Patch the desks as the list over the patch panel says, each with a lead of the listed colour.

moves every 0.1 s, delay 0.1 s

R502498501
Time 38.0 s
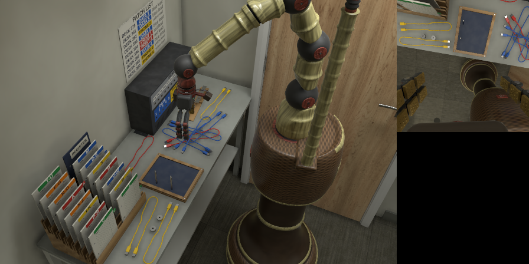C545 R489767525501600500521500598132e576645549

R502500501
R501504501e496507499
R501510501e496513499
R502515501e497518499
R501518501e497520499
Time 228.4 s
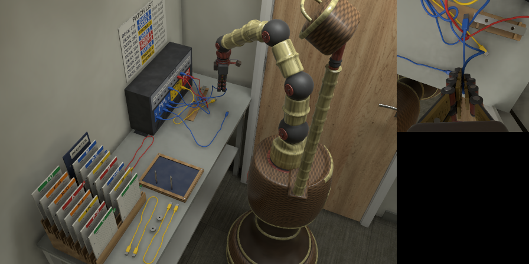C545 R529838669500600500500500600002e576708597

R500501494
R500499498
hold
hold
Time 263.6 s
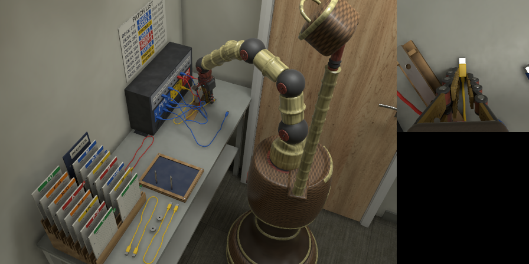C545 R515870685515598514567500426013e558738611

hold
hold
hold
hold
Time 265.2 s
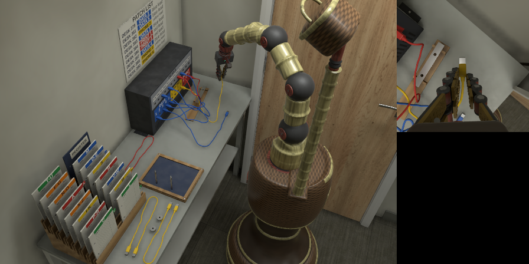C545 R529836701492598519593500538012e577720605

R489451507500467500500
R484456505500473500500
R474467503500477500500
R465480502500480500500
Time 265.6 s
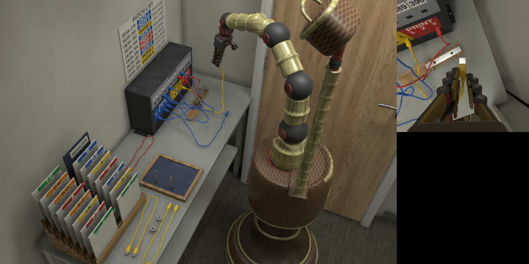C545 R522816704484598513565500576012e579715605

R459497503501483501500
R458510504501485501500
R464520506500490501500
R472523507500495501500
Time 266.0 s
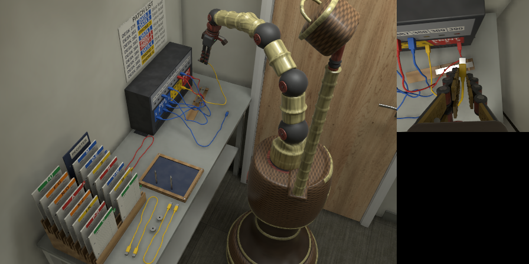C545 R507815706482598509546500589012e571720611

R482519506501498502500
R490512503
R497504501
hold
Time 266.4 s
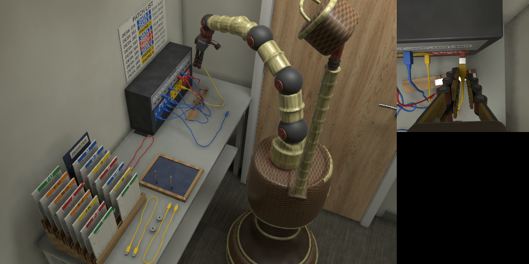C545 R497825709480598509542501591012e565726617

R501498499
hold
R500499499
R497498501500498501500
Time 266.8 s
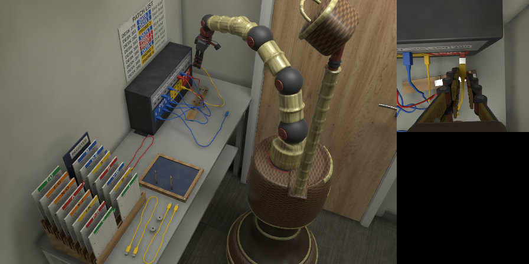C545 R497825709480597509542501591012e565726617

R494497502500497501500
R494497502500498501500
R495498501
R496497501
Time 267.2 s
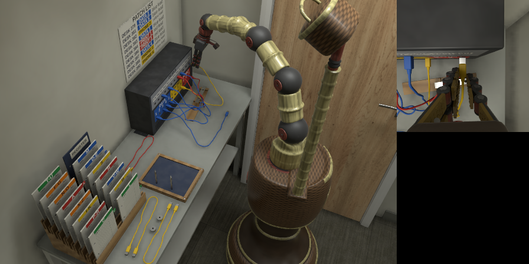C545 R494824710478597508539501592012e564728618

R497498501
R496498501
R494498502
R493498503
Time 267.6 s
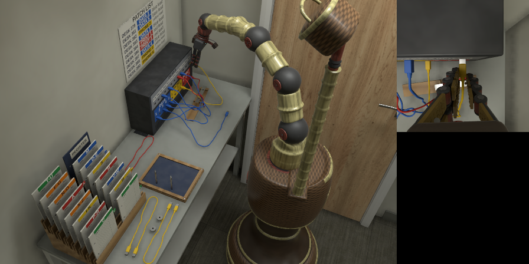C545 R493824711478597508539501592012e563729619

R493497502
R492497503
R491497503
R493497502
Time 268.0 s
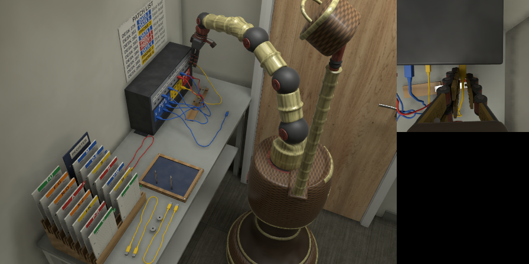C545 R491824712479598507539502592012e561731621

hold
R496498501
R498499500
R499499499
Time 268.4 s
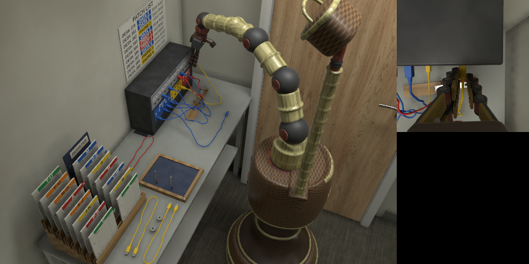C545 R491824712480598507539501592012e560731622

R500499499
R500499499501499501500
hold
hold
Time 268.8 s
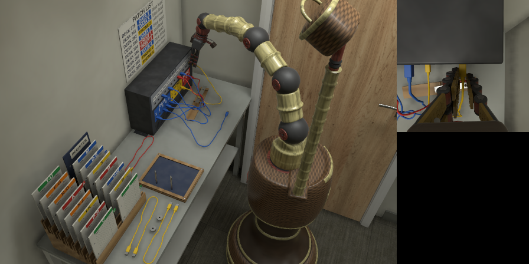C545 R491824712479597508539501592012e561730621

R499499499501500500511
hold
hold
R500499499500500501500
hold
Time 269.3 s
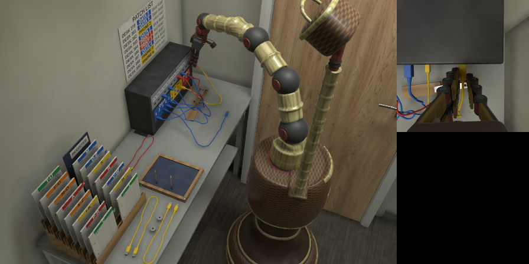C545 R491824712479597508539500592012e561730620

hold
R501497498
hold
R503494497
